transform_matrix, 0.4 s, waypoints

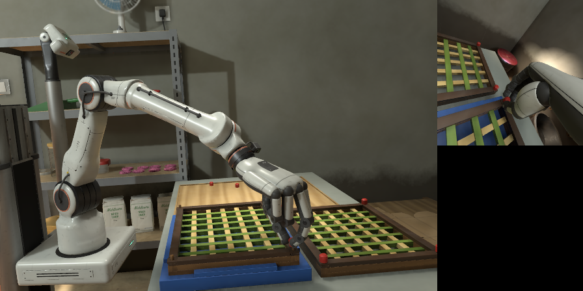R 701 -332 853, 14 -11 -98, 77 -61 18, 8, tips 21 51 176, 33 81 178, 9 79 178, -14 61 80, -31 59 72. Base. Camera 593 -1077 1171, -6 99 -14, 100 5 -6
matrix: 0.622 0.770 0.139 0.701 0.783 -0.613 -0.111 -0.332 0.000 0.177 -0.984 0.853; gripper: 0.008; thumb: 0.021 0.051 0.176; index: 0.033 0.081 0.178; middle: 0.009 0.079 0.178; ring: -0.014 0.061 0.080; little: -0.031 0.059 0.072
base: 0.000 0.000 0.000

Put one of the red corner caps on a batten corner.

matrix: 0.622 0.780 0.071 0.701 0.783 -0.619 -0.060 -0.334 -0.003 0.093 -0.996 0.850; gripper: 0.000; thumb: 0.021 0.062 0.173; index: 0.032 0.076 0.177; middle: 0.008 0.074 0.176; ring: -0.014 0.062 0.079; little: -0.030 0.059 0.073
base: 0.000 -0.001 0.000
